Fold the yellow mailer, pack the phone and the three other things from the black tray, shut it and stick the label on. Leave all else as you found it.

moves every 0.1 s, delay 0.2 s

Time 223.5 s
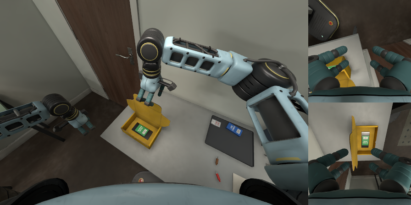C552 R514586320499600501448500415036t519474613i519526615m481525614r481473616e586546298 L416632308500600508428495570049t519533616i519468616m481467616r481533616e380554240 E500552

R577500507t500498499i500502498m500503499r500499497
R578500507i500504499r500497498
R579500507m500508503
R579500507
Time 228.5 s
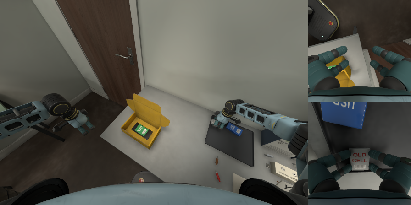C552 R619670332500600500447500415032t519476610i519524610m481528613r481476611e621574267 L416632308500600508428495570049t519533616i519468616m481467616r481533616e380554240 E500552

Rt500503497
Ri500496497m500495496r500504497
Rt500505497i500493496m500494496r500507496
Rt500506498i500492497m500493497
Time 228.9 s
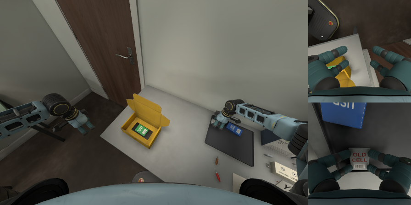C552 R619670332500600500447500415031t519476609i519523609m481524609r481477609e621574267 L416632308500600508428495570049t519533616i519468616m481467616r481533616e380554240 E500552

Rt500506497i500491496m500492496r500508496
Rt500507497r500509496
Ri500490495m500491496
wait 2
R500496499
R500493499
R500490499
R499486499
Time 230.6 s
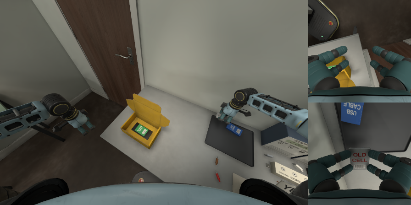C552 R616643331500600501447501415031t519477609i519524609m481524610r481477609e629562259 L416632308500600508428495570049t519533616i519468616m481467616r481533616e380554240 E500552

R463432495
R462432495e499485507
R462432495
R462432494
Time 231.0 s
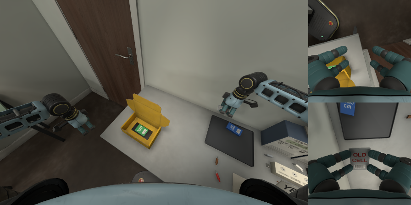C552 R603617330500600501446501416031t519477609i519524609m481524610r481477609e630557257 L416632308500600508428495570049t519533616i519468616m481467616r481533616e380554240 E500552

R460433494
R456437494499499500500
R447450493
R437466492
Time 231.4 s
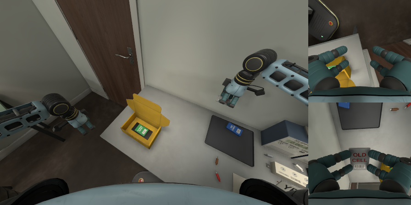C552 R592597328500600501446501416031t519477609i519524609m481524610r481477609e628552262 L416632308500600508428495570049t519533616i519468616m481467616r481533616e380554240 E500552

R428482491e476494537
R424492490e472494539
R422498490
R422499489
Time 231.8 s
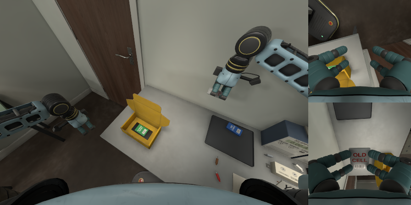C552 R571586326501600501447501415031t519477609i519524610m481524610r481477609e621550274 L416632308500600508428495570049t519533616i519468616m481467616r481533616e380554240 E500552

R422500490
R423499490
R423500490
R422500489e443493532
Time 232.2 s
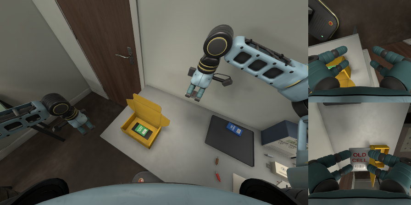C552 R541585323501600500447501415031t519477609i519524610m481524610r481477609e607549288 L416632308500600508428495570049t519533616i519468616m481467616r481533616e380554240 E500552

R422500489
R423499489
R423499489
R424502490
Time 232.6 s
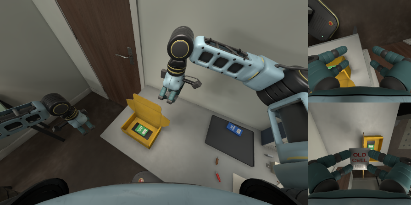C552 R519585320501600500447500415031t519477609i519524610m481524610r481477609e586547298 L416632308500600508428495570049t519533616i519468616m481467616r481533616e380554240 E500552

R431515491
R443531492
R464551494
R482565496e486526500
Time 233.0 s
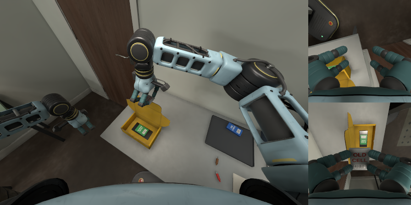C552 R494588317501600499447500415031t519477609i519524610m481524610r481477609e565548301 L416632308500600508428495570049t519533616i519468616m481467616r481533616e380554240 E500552

R495574498 Le500500501
R500576499
R501577499
R501578498
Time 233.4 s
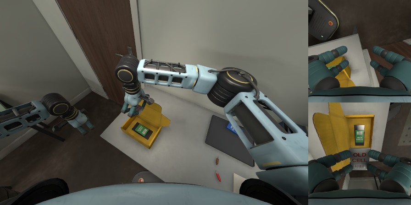C552 R487612316501600500447500415031t519477609i519524610m481524610r481477609e562556301 L416632308500600508428495570049t519533616i519468616m481467616r481533616e380554240 E500552

R500578499
R501573498501499501500i500489494
R501552498
R502527498
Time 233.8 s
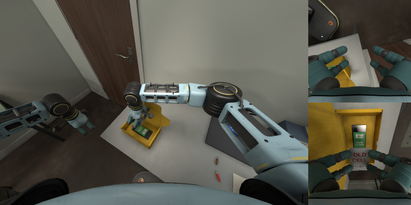C552 R487636316501600499447500415031t519477609i519524610m481524610r481477609e560569298 L416632308500600508428495570049t519533616i519468616m481467616r481533616e380554240 E500552

R501509499
hold
hold
hold
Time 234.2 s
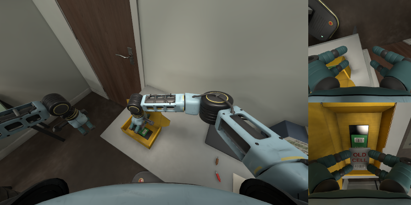C552 R487646316500600500448500415031t519477609i519524610m481524610r481477609e559573297 L416632308500600508428495570049t519533616i519468616m481467616r481533616e380554240 E500552

R501512499
R501525499
R501536499
R501538500
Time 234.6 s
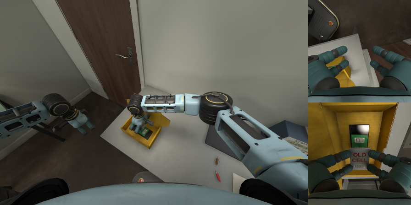C552 R487649316500600500448500415031t519477609i519524610m481524610r481477609e558574297 L416632308500600508428495570049t519533616i519468616m481467616r481533616e380554240 E500552

R501534499
R501528499
R501520499
R501514499
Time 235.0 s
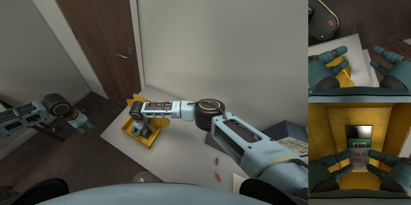C552 R487661316500600500448500415031t519477609i519524610m481524610r481477609e555580294 L416632308500600508428495570049t519533616i519468616m481467616r481533616e380554240 E500552

hold
R501503499
hold
hold
